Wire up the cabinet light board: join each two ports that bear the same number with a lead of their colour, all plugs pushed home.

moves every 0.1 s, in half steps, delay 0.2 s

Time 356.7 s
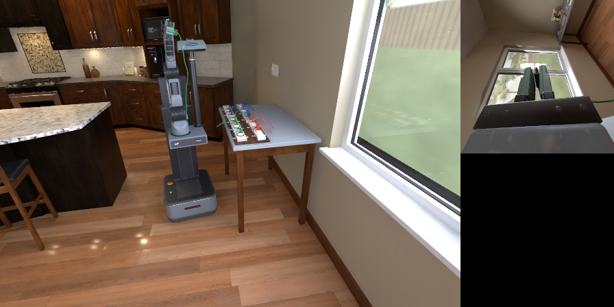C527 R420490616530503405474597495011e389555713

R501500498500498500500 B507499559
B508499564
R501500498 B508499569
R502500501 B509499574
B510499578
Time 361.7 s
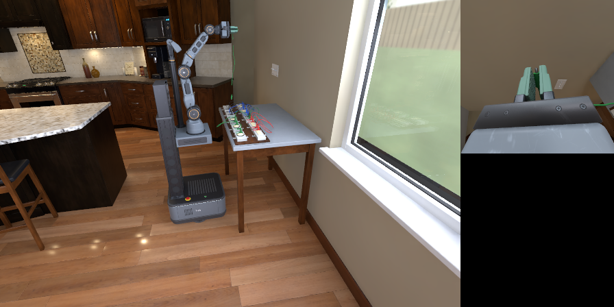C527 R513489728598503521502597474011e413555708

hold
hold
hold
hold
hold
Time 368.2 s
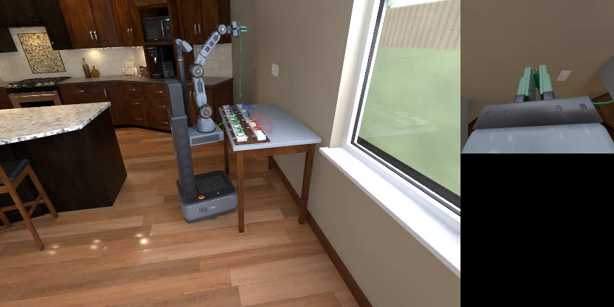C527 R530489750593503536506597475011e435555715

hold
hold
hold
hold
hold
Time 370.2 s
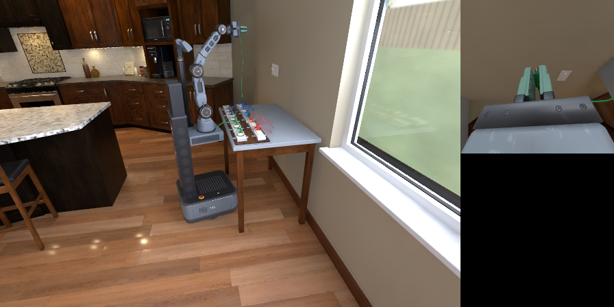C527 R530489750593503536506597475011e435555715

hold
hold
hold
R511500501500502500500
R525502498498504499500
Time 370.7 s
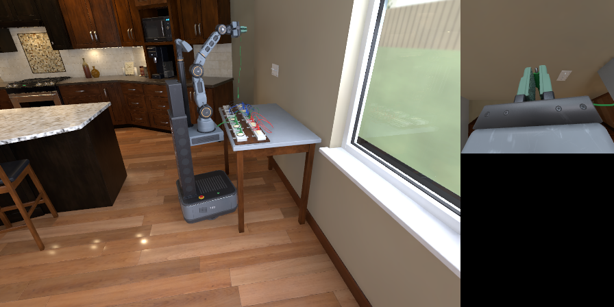C527 R530489750593503536506597475011e435555715

R547504500498506499500
R563506496496508498500
R579506497495508497500
R585506497495508497500
R587508498497510497500
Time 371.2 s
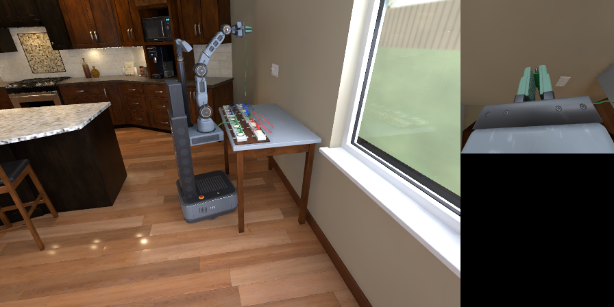C527 R541490749595503531506596472011e442554717

R585508497496510494500
R585508497497508492500
R585510502497506492500
R580518513496504494500
R573526523496502494500
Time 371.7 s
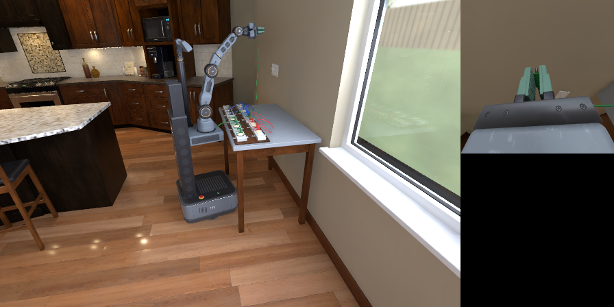C527 R565492749597500523508594468011e462557723

R567532531495500496500
R563540536494500499500
R561550535495498502500
R556554532496498505500
R549560527497498507500
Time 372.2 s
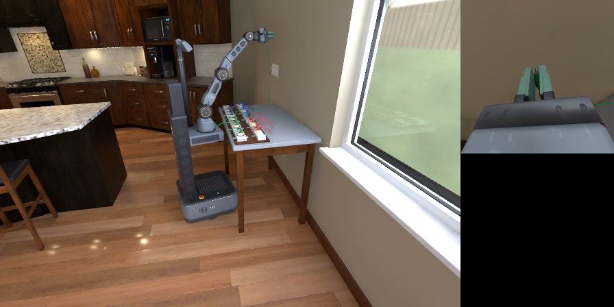C527 R585502756598499522510592463011e481565729

R546564530496498509500
R529550538496494509500
R512536550497492507500
R498528561499490506500
R489526567499488506500
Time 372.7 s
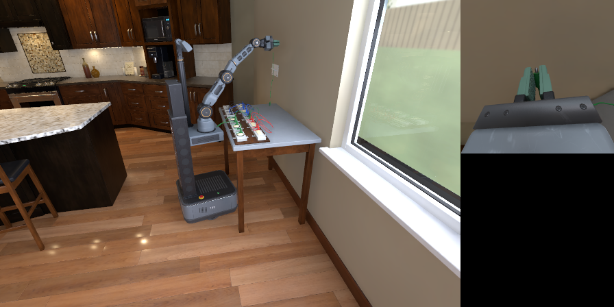C527 R596516766596506526505591460011e489571733

R490536568497488507500
R495546568495488511500
R498552567495488511500
R499558564495490511500
R494558546491492514500
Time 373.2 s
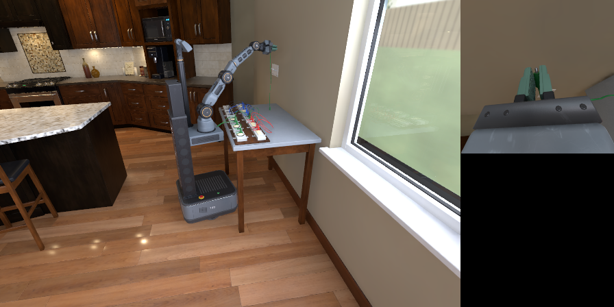C527 R594526784592515535502591458011e489572738

R493560521490496517500
R492570483486502520500
R488580450482508525500
R484588424478512527500
R485594414478512529500
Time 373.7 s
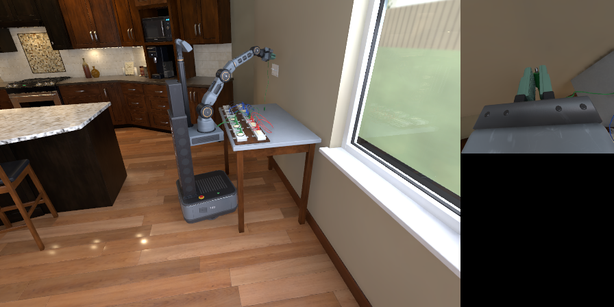C527 R593545789588532535490585449011e484569739

R483600408478514529500
R482602406478514529500
R484600407478514527500
R488600406480516528500
R490600407482516529500
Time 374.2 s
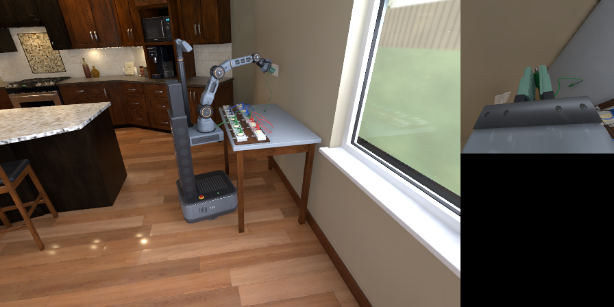C527 R589571765579560516462567436011e473561729

R493600406483516527500
R495600405484516526500
R497598406484516526500
R502596406486514526500
R502596404486514526500
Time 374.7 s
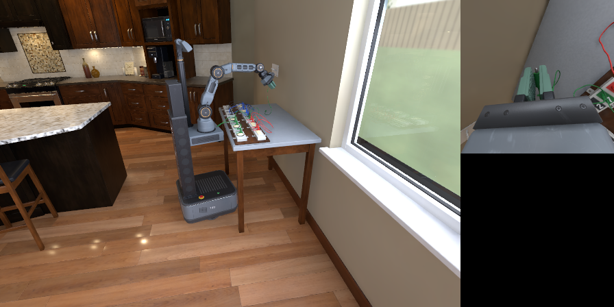C527 R587599739561579494438543434011e473561725

R505596408486516525500
R507596409489516524500
R512594407490514522500
R515590406490514522500
R520586405490514517500
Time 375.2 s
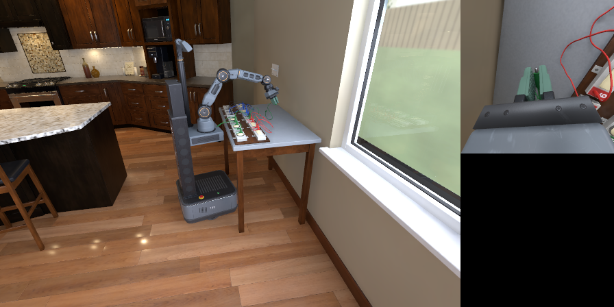C527 R588626713539589477422519441011e484566721

R525584404491514515500
R530578402492514512500
R533578401494514508500
R533574405494514504500
R531568413496514500500
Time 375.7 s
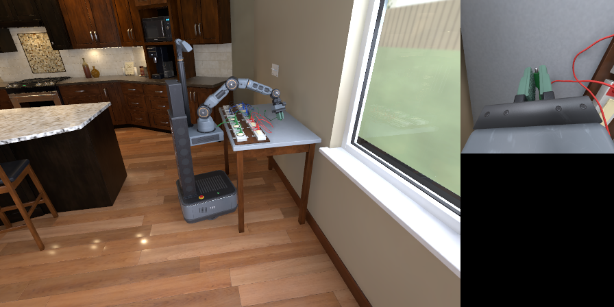C527 R595649686521592466413501451011e502580713

R524556434497510497500
R516544457499506497500
R507524479499504497500
R504512495499502497515
hold
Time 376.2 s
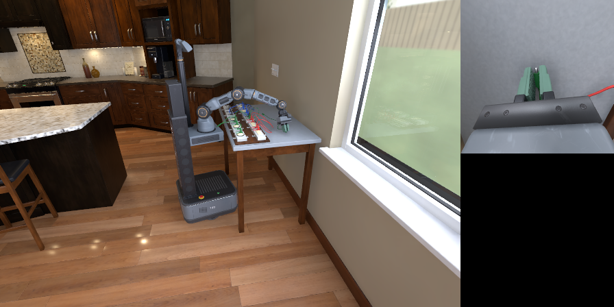C527 R601665668516591462408499460011e513598704

hold
R500500500
hold
hold
hold
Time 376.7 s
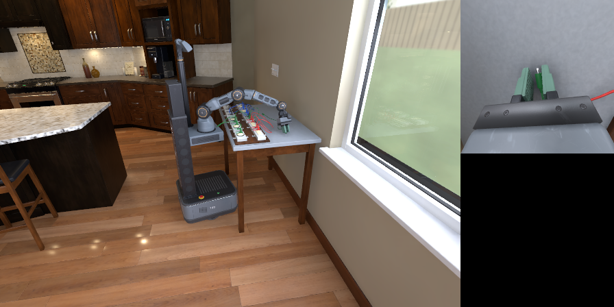C527 R601666668517591461408500460023e513599703

hold
R500492500
R499482502497500501536
R498464504486504498500
R495450506472508494500
R490440517458508487500
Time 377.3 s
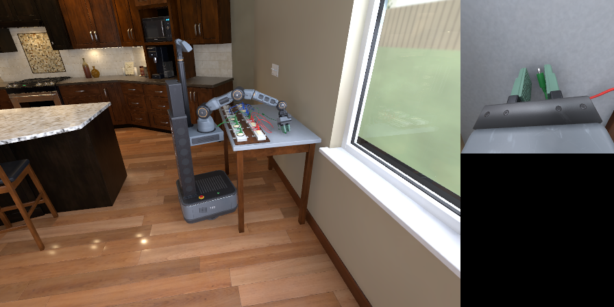C527 R601664668517590460408500460026e513598704

R486438526447508482500
R484456539445500477500
R484480543451492477500
R488498536464488483500
R494508523478490490500
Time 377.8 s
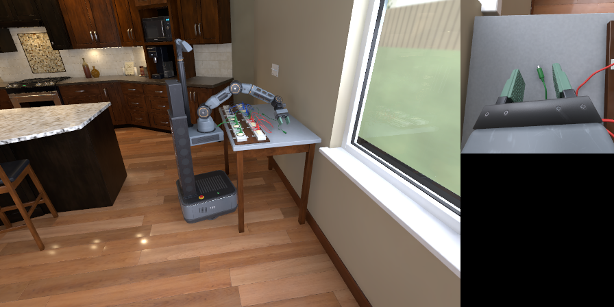C527 R598650674525564428406498466056e507587714

R498510508491496496500
hold
R500502500500500500500
R500500500
R501500498500500500460
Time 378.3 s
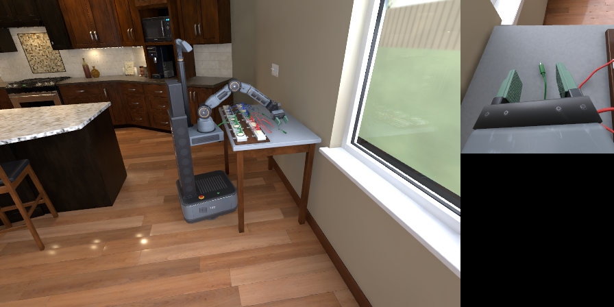C527 R597651679535547419408500460062e506585718

R502508492500496500500
R502518486498494499500
R504530473498490499500
R504540467500484500500
R505538469502486501500
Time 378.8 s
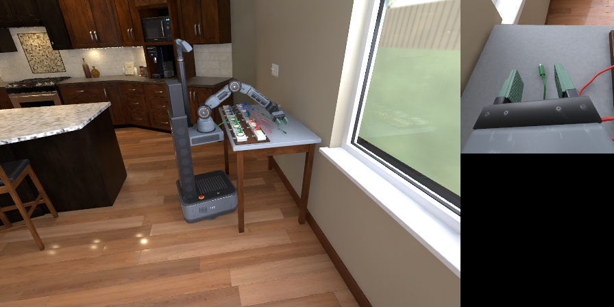C527 R597654677538546420410500457053e506586718

R506532478502492501500
R504528486
R504524491
R503516495
R502510496
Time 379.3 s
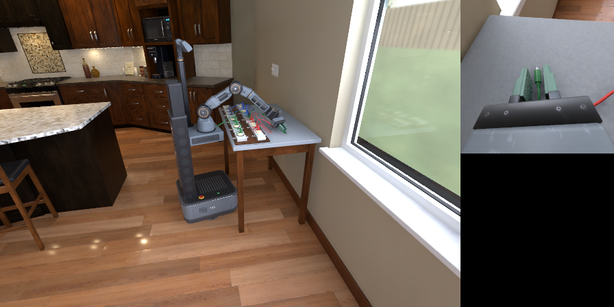C527 R598663670544547424414500450022e508589713

R501504498
hold
R500504500500500500478
hold
hold
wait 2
